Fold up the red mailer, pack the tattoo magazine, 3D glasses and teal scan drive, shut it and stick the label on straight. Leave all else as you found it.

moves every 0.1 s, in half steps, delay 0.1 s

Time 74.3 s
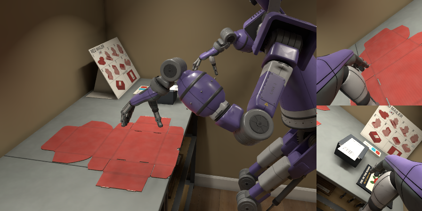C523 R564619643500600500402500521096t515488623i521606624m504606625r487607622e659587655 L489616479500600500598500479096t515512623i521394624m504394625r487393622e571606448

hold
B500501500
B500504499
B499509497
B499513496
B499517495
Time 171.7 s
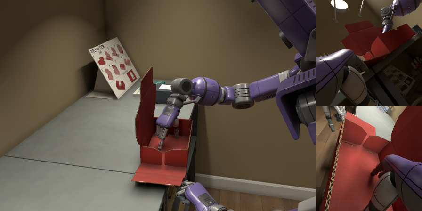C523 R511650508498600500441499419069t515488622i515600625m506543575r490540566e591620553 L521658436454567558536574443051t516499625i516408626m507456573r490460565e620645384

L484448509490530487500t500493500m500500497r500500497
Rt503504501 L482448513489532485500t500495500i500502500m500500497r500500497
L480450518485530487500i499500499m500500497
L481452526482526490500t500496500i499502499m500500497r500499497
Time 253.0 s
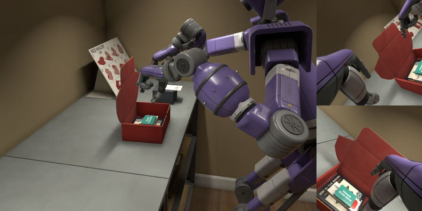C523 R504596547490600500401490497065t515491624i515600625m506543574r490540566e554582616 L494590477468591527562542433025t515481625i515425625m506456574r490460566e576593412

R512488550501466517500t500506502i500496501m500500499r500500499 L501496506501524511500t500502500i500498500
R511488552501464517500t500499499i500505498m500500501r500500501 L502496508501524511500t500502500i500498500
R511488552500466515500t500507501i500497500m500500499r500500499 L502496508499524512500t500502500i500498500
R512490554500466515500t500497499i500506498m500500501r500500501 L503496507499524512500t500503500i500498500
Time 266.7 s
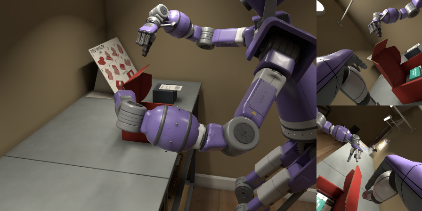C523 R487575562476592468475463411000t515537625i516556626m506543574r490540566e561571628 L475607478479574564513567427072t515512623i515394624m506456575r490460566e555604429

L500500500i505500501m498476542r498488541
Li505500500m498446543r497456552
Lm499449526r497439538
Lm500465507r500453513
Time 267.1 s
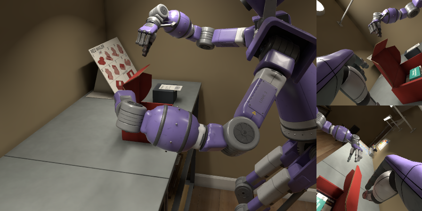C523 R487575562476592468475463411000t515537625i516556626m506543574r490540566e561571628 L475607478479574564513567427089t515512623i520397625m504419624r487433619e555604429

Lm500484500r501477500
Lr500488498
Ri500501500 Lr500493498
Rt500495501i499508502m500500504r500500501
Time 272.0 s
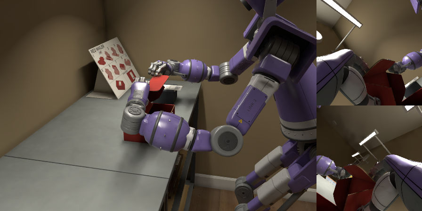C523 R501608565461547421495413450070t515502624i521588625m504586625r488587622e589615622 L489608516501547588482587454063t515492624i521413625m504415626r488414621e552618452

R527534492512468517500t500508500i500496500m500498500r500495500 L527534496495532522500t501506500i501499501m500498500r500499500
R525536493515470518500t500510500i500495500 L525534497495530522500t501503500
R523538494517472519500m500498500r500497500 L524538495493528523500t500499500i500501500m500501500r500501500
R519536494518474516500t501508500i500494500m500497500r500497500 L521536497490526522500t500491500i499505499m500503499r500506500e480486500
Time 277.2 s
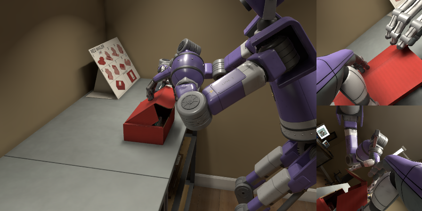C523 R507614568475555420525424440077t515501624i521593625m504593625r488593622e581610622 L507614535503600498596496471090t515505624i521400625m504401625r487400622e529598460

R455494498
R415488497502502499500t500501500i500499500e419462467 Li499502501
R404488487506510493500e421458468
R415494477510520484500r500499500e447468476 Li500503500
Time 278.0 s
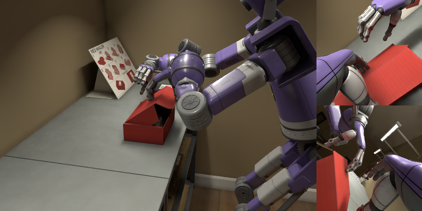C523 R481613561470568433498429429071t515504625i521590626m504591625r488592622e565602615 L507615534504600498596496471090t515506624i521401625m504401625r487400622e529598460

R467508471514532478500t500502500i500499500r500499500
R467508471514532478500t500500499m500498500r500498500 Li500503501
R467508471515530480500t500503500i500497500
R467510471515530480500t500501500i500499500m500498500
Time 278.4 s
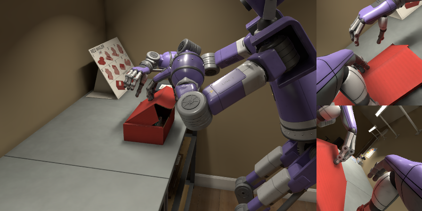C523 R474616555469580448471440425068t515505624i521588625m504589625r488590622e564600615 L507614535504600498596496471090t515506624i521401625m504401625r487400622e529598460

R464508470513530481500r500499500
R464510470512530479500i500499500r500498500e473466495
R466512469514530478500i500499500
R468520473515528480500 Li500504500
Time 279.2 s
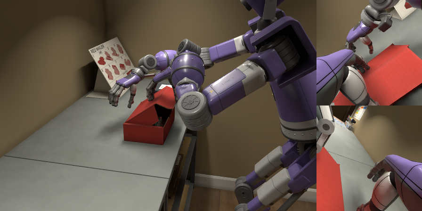C523 R464630546477593472434464434066t515506624i521587625m504587625r488588622e555594609 L507615535500600500596500471086t515504624i521402625m504402625r487403622e530598459

R512534497 L505522498512502532500t500492501i500505501m500503500r500505500
L501518497512502532500
L499516498511502530500i500504500m500502500r500502500
L497514499510502526500t500496500i500504500m500502500r500502500
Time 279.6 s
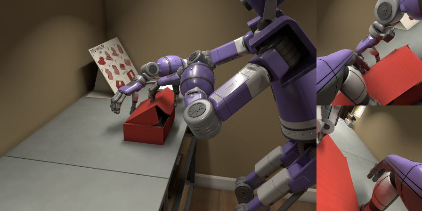C523 R465634545477593473434464434066t515506624i521587625m504587625r488588622e557597609 L507619535477597508593524471077t515498625i521406626m504405625r488408622e536603452

L496512500508502523500t500496500m500502500r500502500
L496510500510502522500t500496500i500503500m500502500r500502500
L494508501508502518500t500495500i500503500m500503500r500503500
L494506501507502515500i500503500e511502482
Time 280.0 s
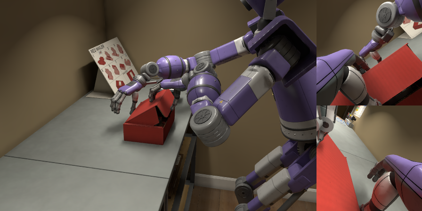C523 R465634545477593473434464434066t515506624i521587625m504587625r488588622e557597609 L506620535463592515587540472071t514495625i521409626m504408625r488411622e541605447

L494506501507502515500t501495500i500503500m500503500r500503500
L494504501506502513500i500503500m500503500
Rt501500500 L493504499506504513500t501495500i500503500r500502500
L494504501505504511500t501495500i500504500m500503500r500503500
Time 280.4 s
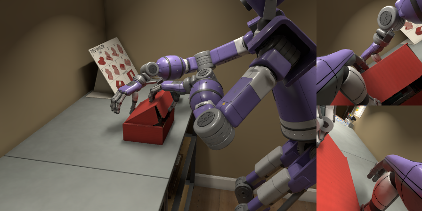C523 R465634545477593473434464434066t514506624i521587625m504587625r488588622e557597609 L504621535456588519583548472067t514493625i521412626m504411625r488414622e542606445

L496502500503502507500
Rt501500500 Lt500494500i500503500m500502500r500503500
L498502501i500503500m500502500
Lt500494500i500503500m500502500r500502500
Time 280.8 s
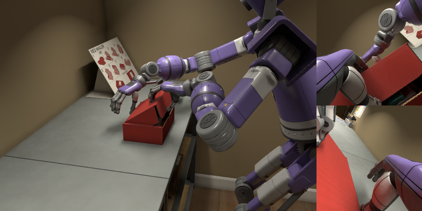C523 R465634545477593473434464434065t515507624i521587625m504587625r488588622e557597609 L504621535453585521581552472062t515491625i521414625m504414625r488417622e544606443

Rt501500500 Li500504500m500502500r500502500
Lt501494500r500501500
L500502500
L504510498499500498500t501493500
L505520498498500495500i500504500m500502500
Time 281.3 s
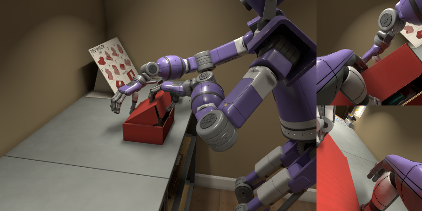C523 R465634545477593473434464434065t515507624i521587625m504587625r488588622e557597609 L504622535453586521581552472060t515490625i521415625m504415625r488417622e544606443

Rt502500500 L505520498495500489500i500505500m500503500
L504516498494500483500t500495499r500502500
L502514499492500477500r500501500
L504514500489502476500t499497500i500502500e479486512
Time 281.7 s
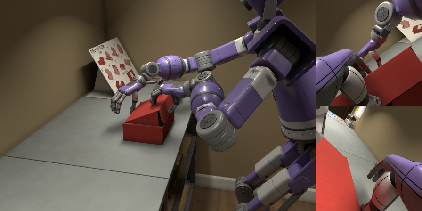C523 R465634545477593473434464434065t515507624i521587625m504587625r488588622e557597609 L505624535462591518586542470056t516488624i521417625m504416625r488419622e543606444

L507516497489504481500t500500501i500501500m500501500
R498498501 L508508494492506488500i500499500
R491480509 L512504492493506490500t500499500m500499500r500499500
R484460523t501499500 L512502492494508492500t499500500i500499500r500498500
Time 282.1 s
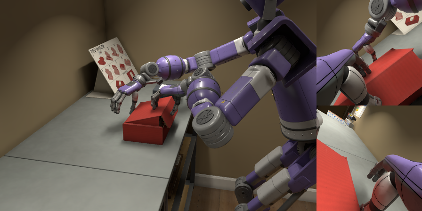C523 R464633546477593473434464434065t516507624i521587625m504587625r488588622e556596609 L508627534473595513588530465060t516489625i521415625m504414625r488419622e541603444

R495450551t499500500 L512502492494508492500t499502500i500498500m500499500r500497500
R512454574e519476551 L512506492494506492500t499504500i500497500m500498500r500496500
R519454584t499500500e527476558 L513518494493504490500t499510500i500491500m500492500r500489500
R519454586e529478553 L512530497493502490500t500512500i500489500m500489500r500487500
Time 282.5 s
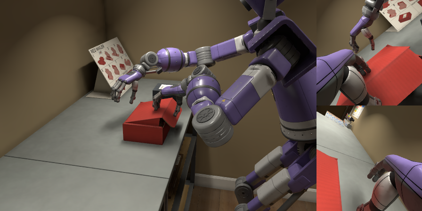C523 R465624558477593473434464434065t516507624i521587625m504587625r488588622e558592615 L510627532478597511588525460067t516492625i521411625m504410625r488414622e541602442

R521456585e528480547 L507536497495502489500t500509499i500490499m500490499
R518458578e526480539 L502532499497500493500i500496500m500494500
R510474550e515486524 L500522500i500501500
L500512500498500496500
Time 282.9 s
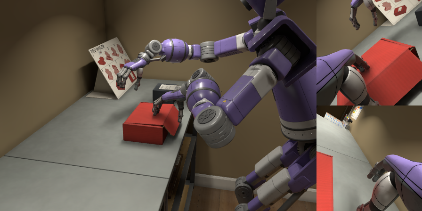C523 R469614575476593473434464434065t515507624i521587625m504587625r488588622e565587626 L512633532483598508589519459089t515503624i521400625m504398624r488403622e542603442

L500508500i500503500m500502501
R497500499
Li500503501m500504502
Li500503501m500504502
R497502493 L500506500499500498500t500503500i500500501m500502502r500497500
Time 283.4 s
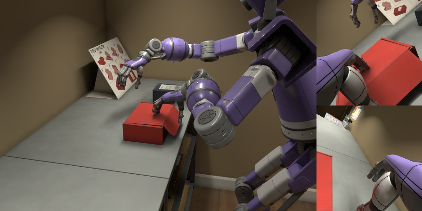C523 R469614575477593473434464434065t515507624i521587625m504587625r488588622e565587626 L512633532483598508589519458088t515503624i521402625m504398624r488403622e542603442

R487514457 L501492502501496502500r500496500
R479526420 L502476504502492504500t499500500i500501500m500504501r500499500
R475532397 L494468507500490496500t500499500r500501500
R477532401 L490470507496492486500t500497500m500501499r500502500
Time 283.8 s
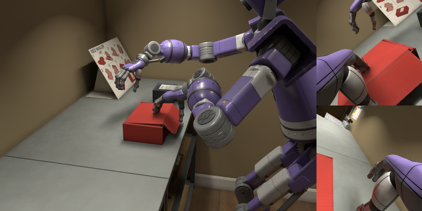C523 R466618564477593473434464434065t515507624i521587625m504587625r488588622e559589618 L512630532481598508590521462088t515505624i521402626m504401626r488400622e540603445

R481544410 L488472508494492481500t500499500m500499499r500504500
R488558431e481520454 L488476508491492480500t500493501i500503501m500501500r500506500
R501564460 L489476509491492480500t500483501i500509501m500505500r500504500
R511556486 L488476508492492482500t501481501i500510501r500500499
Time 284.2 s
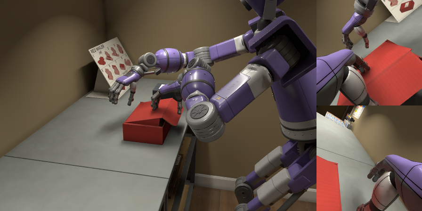C523 R463628546477593473434464434065t515507624i521587625m504587625r488588622e555594609 L510625533494600502594506467081t515500625i521405626m504402626r488406622e534601453

R512534497 L485468507492494477500t500505499i500497499m500501500r500498500e467472535
L484460507490496474500t500511499i500493499e462456533
L478454506489498470500t500512499e460442532
R500500500 L477456506489500470500t500506500m500499500r500499500e463440530
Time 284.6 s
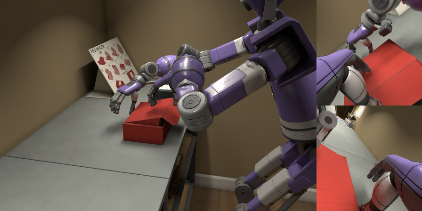C523 R464634546477593473434464434065t515507624i521587625m504587625r488588622e556596608 L508617535512599495595487471078t515498625i521405626m504405626r488404622e527592460

L485472505494500481500t500504500i500498500m500498500e477462517
L495488502r500499500
Lr500499500
hold
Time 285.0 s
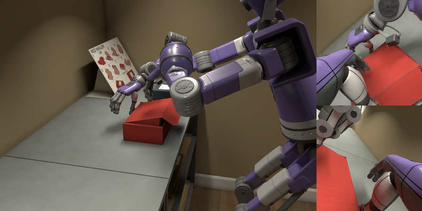C523 R464635546477593473434464434065t515507624i521587625m504587625r488588622e556596608 L505612535523597491593475472085t515503625i521403626m504403626r488403622e524587462

hold
hold
R497500503 L496500502 B499500501
R495500509 L494500505500502500500 B497499504
R492500512500502500500 L492500510 B495498507
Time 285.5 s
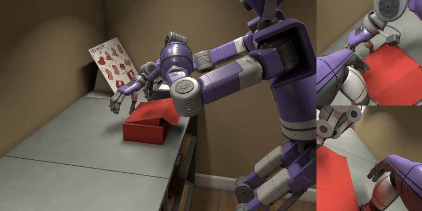C523 R464635546477593473434464434065t515507624i521587625m504587625r488588622e556596608 L505612535523597491593475472085t515503625i521403626m504403626r487403622e524587462

R489500518500504500500 L489500514500504500500 B493497509
R487500524500506500500 L484500518500506500500 B491496511
R484500527500506500500 L481500520500506500500 B489495514
R481500531500506500500 L479500521500506500500 B488495515
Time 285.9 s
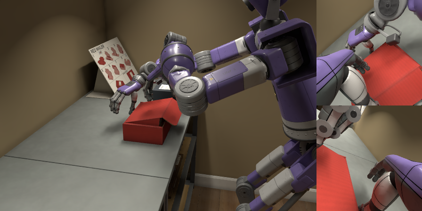C523 R464635546477593473434464434065t515507624i521587625m504587625r488588622e557596607 L505612535524597491593475471085t515503625i521403626m504403626r487403622e529586463

R479498531500506500500 L478500523500506500500 B487494517
R476500535500508500500 L474500525501508502500 B487494518
R477500537500508500500 L475500527501508502500 B486494519
R475500538501508502500 L472500526500508500500 B486493519
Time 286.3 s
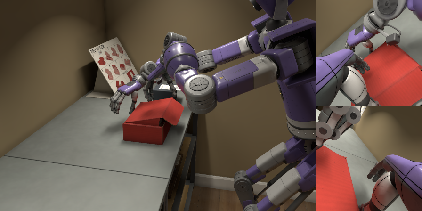C523 R464634546477593472434464434065t515507624i521587625m504587625r488588622e558594604 L505612536523597491593475471085t515503625i521403626m504403626r487403622e537585464

R476500535501508502500 L474500525500508500500 B485493519
R477500537500508500500 L475500527501506502500 B486494518
R478500534500508500500 L476500524501506502500 B487494517
R478500530500508500500 L476500520500506500500 B488494516
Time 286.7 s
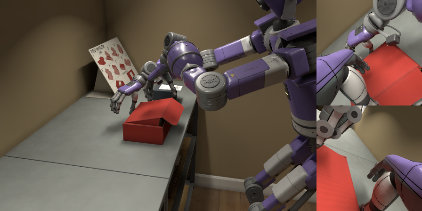C523 R465634546477593472434464434065t515507624i521587625m504587625r488588622e559593601 L506612536523597491593475472085t515503625i521403626m504403626r487403622e545583467

R480502529500506500500 L479500521500506500500 B489495515
R485500525500504500500 L482500519501506502500 B491496513
R487500519500504500500 L484500514 B492497511
R489502514 L488502508500502500500 B494497508
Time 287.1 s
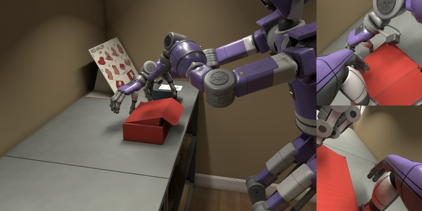C523 R465634546477593472434464434065t515507624i521587625m504587625r488588622e560592598 L505612536523597491593475471085t515503625i521403626m504403626r487403622e550582469

R493500510 L494500505500502500500 B496498505
R496500506500502500500 L495500504
hold
hold
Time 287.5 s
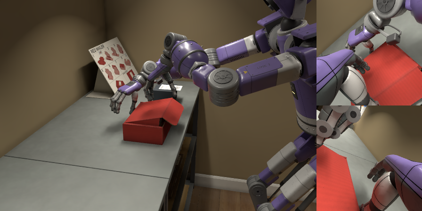C523 R465634546477593472434464434065t515507624i521587625m504587625r488588622e560592598 L505612536523597491593475472085t515503625i521403626m504403626r487403622e552582470

hold
R500500500
hold
hold
L514504498508508512500t500501500
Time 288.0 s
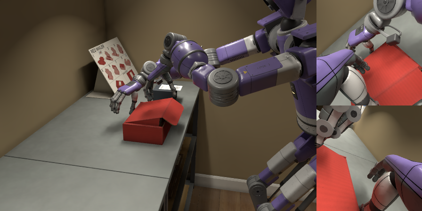C523 R464635546477593472434464434065t515507624i521587625m504587625r488588622e560592598 L505612536523597491593475472085t515503625i521403626m504403626r487403622e552582470

L531508495515514524500r500499500
L538510491518516529500
L538510491519518531500t500501500i500499500m500499500
L537512494518518529500
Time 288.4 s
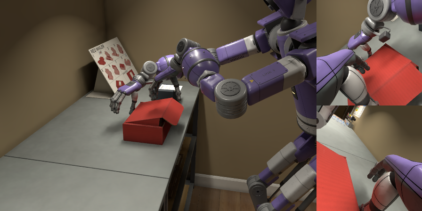C523 R464634546477593472434464434065t515507624i521587625m504587625r488588622e560592598 L512614535502600502591499459087t515504625i521402626m504403626r487402622e558590457

L536512492518518529500r500499500
L536512492519518527500
L536512492520518528500m500499500
L536514492518518529500
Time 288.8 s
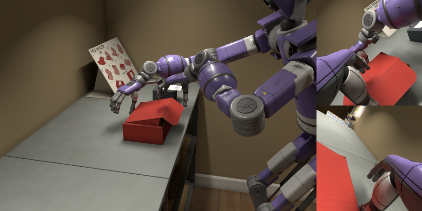C523 R464634546477593472434464434065t515507624i521587625m504587625r488588622e560592598 L519616534481597516582524449088t515505625i521402626m504402626r487401622e569597444

L536514492518518529500t500501500i500499500r500499500
L534516493518516529500
L532520492519516527500
L522532494514514522500
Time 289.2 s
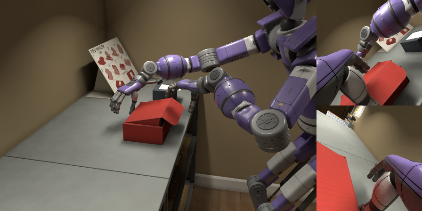C523 R464634546477593472434464434065t515507624i521587625m504587625r488588622e560592598 L525619533464588532568548444090t515506625i521401626m504401626r487400622e583603433

L512546497510512517500
L496544502506506508500e524516495
L484534503
L477518506
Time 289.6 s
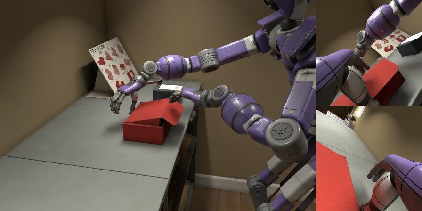C523 R464635546477593472434464434065t515507624i521587625m504587625r488588622e560592598 L525628533459583538561556443090t515506625i521401626m504401626r487400622e589607432

L472506506500500500500
L472500506
L474500505
L475500507
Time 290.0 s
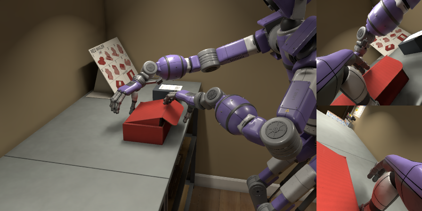C523 R464635546477593472434464434065t515507624i521587625m504587625r488588622e560592598 L519628534459583538561556443090t515506625i521401626m504401626r487400622e586607434

L475496507
L480482505
L489466501
L494458501
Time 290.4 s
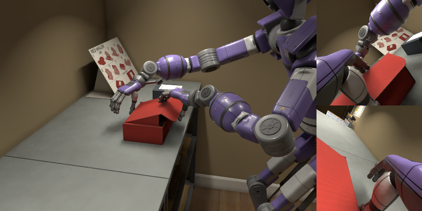C523 R464635546477593472434464434065t515507624i521587625m504587625r488588622e560592598 L515625535459583538561556443090t515506625i521401626m504401626r487400622e582605435

L492454502
L490454502
L490454502
L488456503e476470500
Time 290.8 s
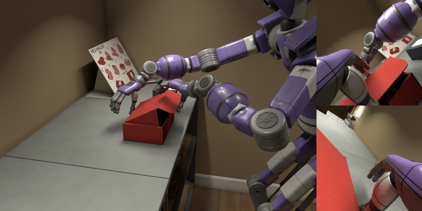C523 R464635546477593472434464434065t515507624i521587625m504587625r488588622e560592598 L514616536459583538561556443090t515506625i521401626m504401626r487400622e579601435

L486458504
L491468500496494495500
L501478497491488491500
L505488498488482483500
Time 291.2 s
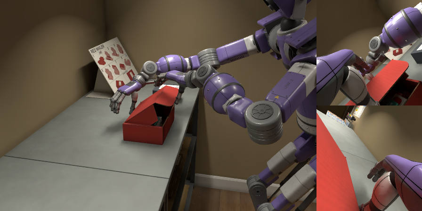C523 R464635546477593472434464434065t515507624i521587625m504587625r488588622e560592598 L512608536461585534565552444090t515506625i521401626m504401626r487400622e573595437

L505496498485480476500
L500498500483480473500
L490498502481482469500r500501500
L486498504481484469500t500496501i500502501m500501500
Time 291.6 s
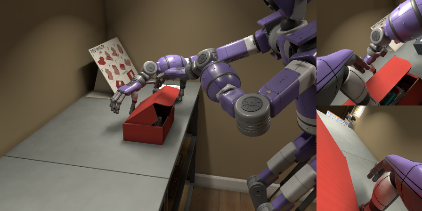C523 R464635546477593472434464434065t515507624i521587625m504587625r488588622e560592598 L512608535474595519581532450090t515506625i521401626m504401626r487400622e565591444

L485498505483484468500t500499500i500501500
L484502503483484468500t500497501i500501500
L481504502481484469500t500501499i500499499
L477508504482484471500t500499500i500499500
